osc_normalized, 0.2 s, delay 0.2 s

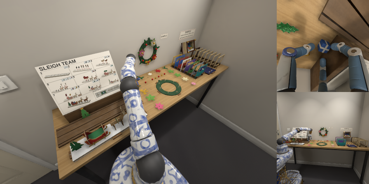R 608 -237 50, 0 24 -97, 1 97 24, 48, tips 0 -32 147, 27 16 146, -27 16 146. Base. Head -38 42. Camera 6 100 613, 59 -46 -67, -61 -79 0

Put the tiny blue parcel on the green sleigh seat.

[0.002, -0.001, -0.050, 0.000, 0.000, 0.000, 0.33, 0.000, 0.000, 0.000, 0.000, 0.000, 0.000, 0.000, 0.000, 0.000, 0.000, 0.000, 0.000, 0.000, 0.000]
